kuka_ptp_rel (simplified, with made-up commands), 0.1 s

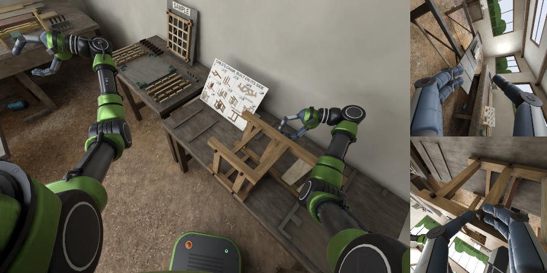R joints 26 33 72 80 -106 129, 609 -275 1078, -14 66 -74, -51 -69 -51, 18, tips 0 -18 145, 12 17 146, -12 17 146. L joints 24 52 62 -110 -78 -132, 565 687 1362, -54 80 -26, 14 39 91, 51, tips 0 35 145, 12 -34 146, -12 -34 147. Torso joints 706. Base. Head 8 55. Camera 107 10 1701, 56 8 -82, 14 -99 0

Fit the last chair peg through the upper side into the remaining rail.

R: PTP_REL {A1 0.06, A2 0.31, A3 -0.59, A4 -0.06, A5 -0.01, A6 -0.30}
R: GRIP(18.6)
L: GRIP(51.9)
